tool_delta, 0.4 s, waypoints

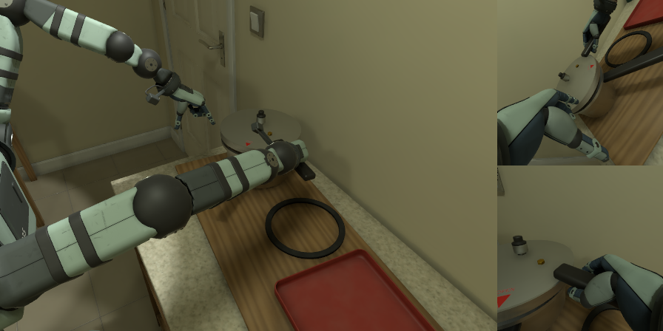R 89 546 740, -31 71 63, 88 -4 48, 7, tips 13 29 103, 16 56 105, 4 41 103, -10 47 103. L -146 508 829, 1 100 0, -97 1 -23, 60, tips 12 10 103, 13 -89 104, 5 -37 63, -8 -33 56. Base. Camera 712, 0 62 79, 100 0 0

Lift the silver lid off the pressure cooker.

R502500497499504500493t502518493i501487496m500499499r500500500 L500500500t500500500i500500500m500501500r500500500 B500500500
